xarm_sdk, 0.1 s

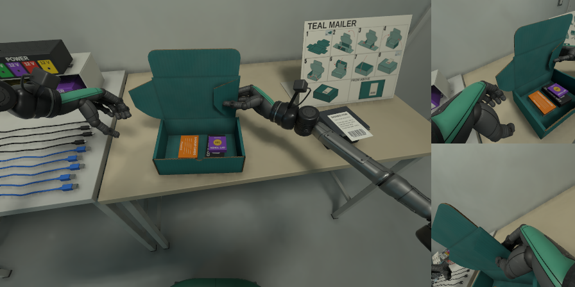R 598 -32 930, -2 99 -16, 100 3 6, 2, tips 16 34 123, 20 51 124, 5 51 125, -12 52 121, -27 53 109. L 495 242 939, 0 -45 -89, -99 11 -6, 50, tips 15 -14 124, 21 -79 125, 4 -79 125, -13 -80 121, -28 -82 110. Base. Head 0 42. Camera 142 0 1279, 64 0 -77, 0 -100 0
right.set_servo_cartesian([598.0, -32.0, 930.2, 159.1, -80.1, 112.6])
right.set_gripper_position(16)
right.move_thumb(16.3, 34.3, 122.7)
right.move_index(19.9, 50.9, 124.2)
right.move_middle(4.7, 51.4, 124.8)
right.move_ring(-12.3, 52.3, 120.7)
right.move_little(-27.3, 52.5, 109.0)
left.set_servo_cartesian([494.7, 242.4, 939.1, -176.2, -26.5, -98.2])
left.set_gripper_position(445)
left.move_thumb(15.1, -13.9, 124.4)
left.move_index(21.0, -79.2, 125.2)
left.move_middle(4.4, -79.2, 125.1)
left.move_ring(-12.9, -79.5, 121.3)
left.move_little(-27.9, -81.8, 109.6)
base.move(0.0, 0.0, 0.0)
head.move(0.0, 42.1)

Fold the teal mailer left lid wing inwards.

right.set_servo_cartesian([596.6, -30.5, 925.2, 162.5, -80.1, 109.3])
right.set_gripper_position(0)
right.move_thumb(11.4, 64.2, 108.8)
right.move_index(19.3, 32.1, 113.8)
right.move_middle(4.9, 35.1, 114.9)
right.move_ring(-12.1, 48.3, 118.5)
right.move_little(-26.0, 50.5, 108.5)
left.set_servo_cartesian([510.9, 278.0, 952.1, -175.0, -36.0, -98.1])
left.set_gripper_position(446)
left.move_thumb(15.2, -13.6, 124.2)
left.move_index(20.9, -79.6, 124.8)
left.move_middle(4.5, -78.6, 124.6)
left.move_ring(-12.9, -79.6, 121.3)
left.move_little(-27.9, -82.0, 109.6)
base.move(0.2, 0.0, 0.0)
head.move(0.1, 42.1)
